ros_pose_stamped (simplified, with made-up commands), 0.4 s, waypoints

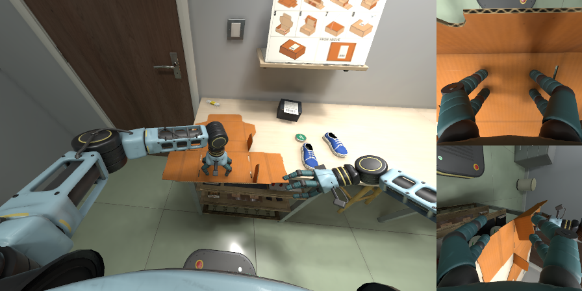R 378 -240 72, -5 81 -58, -3 58 81, 70, tips 18 -43 131, 19 43 131, -19 43 131, -19 -43 131. L 458 42 17, 1 0 -100, -4 100 0, 66, tips 18 40 131, 19 -42 131, -19 -43 131, -19 44 131. Base. Camera 127 5 574, 64 6 -76, 9 -100 0
right_pose: {position: {x: 0.3776, y: -0.2405, z: 0.0725}, orientation: {x: 0.023, y: -0.890, z: -0.455, w: 0.015}}
right_gripper: {position: 0.0704}
right_thumb: {thumb_x: 0.0182, thumb_y: -0.0433, thumb_z: 0.1313}
right_index: {index_x: 0.0186, index_y: 0.0433, index_z: 0.1313}
right_middle: {middle_x: -0.0186, middle_y: 0.0433, middle_z: 0.1313}
right_ring: {ring_x: -0.0186, ring_y: -0.0432, ring_z: 0.1309}
left_pose: {position: {x: 0.4583, y: 0.0418, z: 0.0169}, orientation: {x: -0.020, y: 1.000, z: -0.001, w: 0.005}}
left_gripper: {position: 0.0663}
left_thumb: {thumb_x: 0.0184, thumb_y: 0.0402, thumb_z: 0.1312}
left_index: {index_x: 0.0186, index_y: -0.0423, index_z: 0.1313}
left_middle: {middle_x: -0.0186, middle_y: -0.0429, middle_z: 0.1311}
left_ring: {ring_x: -0.0186, ring_y: 0.0437, ring_z: 0.1309}
base: {forward: 0.0000, left: 0.0000, turn_left: 0.000}

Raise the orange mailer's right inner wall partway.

right_pose: {position: {x: 0.4164, y: -0.2300, z: 0.0164}, orientation: {x: 0.021, y: -0.891, z: -0.454, w: 0.014}}
right_gripper: {position: 0.0707}
right_thumb: {thumb_x: 0.0179, thumb_y: -0.0437, thumb_z: 0.1313}
right_index: {index_x: 0.0186, index_y: 0.0435, index_z: 0.1313}
right_middle: {middle_x: -0.0186, middle_y: 0.0435, middle_z: 0.1313}
right_ring: {ring_x: -0.0186, ring_y: -0.0427, ring_z: 0.1310}
left_pose: {position: {x: 0.4576, y: 0.0422, z: 0.0093}, orientation: {x: -0.021, y: 1.000, z: -0.004, w: 0.004}}
left_gripper: {position: 0.0711}
left_thumb: {thumb_x: 0.0194, thumb_y: 0.0434, thumb_z: 0.1313}
left_index: {index_x: 0.0186, index_y: -0.0443, index_z: 0.1313}
left_middle: {middle_x: -0.0186, middle_y: -0.0425, middle_z: 0.1320}
left_ring: {ring_x: -0.0186, ring_y: 0.0407, ring_z: 0.1319}
base: {forward: 0.0001, left: 0.0001, turn_left: 0.000}
